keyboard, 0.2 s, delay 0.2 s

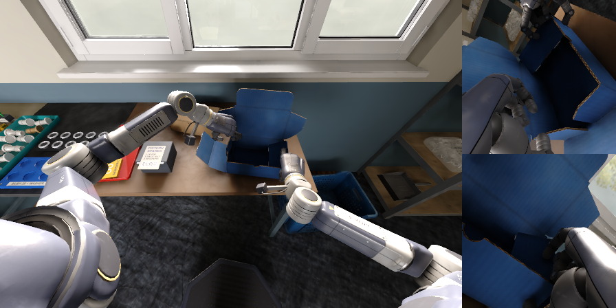R 192 520 372, 7 86 51, 11 -51 85, 37, tips 15 13 115, 15 87 113, 6 44 68, -10 41 61, -21 40 55. L -13 469 464, 9 94 32, -99 6 8, 17, tips 17 -24 106, 17 -69 107, 6 -43 74, -10 -40 68, -21 -39 59. Base. Head 10 50. Camera 574, 0 77 64, 100 0 0

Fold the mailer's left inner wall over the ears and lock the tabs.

R> x15 L> a24 r33 s3 k7 e1 l9
